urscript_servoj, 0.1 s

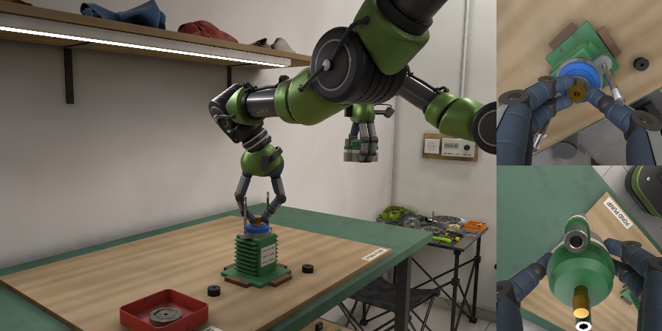R joints 13 18 102 -18 -84 -155, 592 -372 249, 0 0 -100, -75 66 0, 49, tips 0 -33 145, 12 33 146, -12 33 146. L joints -17 42 46 32 -103 66, 638 3 144, 5 5 -100, -69 -72 -7, 11, tips 0 14 144, 12 -14 146, -12 -13 145. Torso joints 759. Base. Camera 60 715 366, 64 -76 -12, -76 -65 0
servoj([0.2231, 0.3106, 1.7830, -0.3152, -1.4582, -2.7106]) # right
rq_move(156) # right
set_thumb([0.000, -0.033, 0.145]) # right
set_index([0.012, 0.033, 0.146]) # right
set_middle([-0.012, 0.033, 0.146]) # right
servoj([-0.2907, 0.7283, 0.7993, 0.5663, -1.8038, 1.1489]) # left
rq_move(233) # left
set_thumb([0.000, 0.014, 0.144]) # left
set_index([0.012, -0.014, 0.146]) # left
set_middle([-0.012, -0.013, 0.145]) # left
set_torso([0.759])
set_base([0.000, 0.000, 0.0000])

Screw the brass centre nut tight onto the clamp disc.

servoj([0.2226, 0.3120, 1.7827, -0.3156, -1.4597, -2.7107]) # right
rq_move(187) # right
set_thumb([0.000, -0.011, 0.139]) # right
set_index([0.012, 0.014, 0.141]) # right
set_middle([-0.012, 0.015, 0.142]) # right
servoj([-0.3199, 0.8537, 0.5631, 0.3450, -1.9413, 0.5923]) # left
rq_move(255) # left
set_thumb([0.000, 0.003, 0.139]) # left
set_index([0.012, -0.005, 0.143]) # left
set_middle([-0.012, -0.006, 0.142]) # left
set_base([0.000, 0.000, -0.0002])
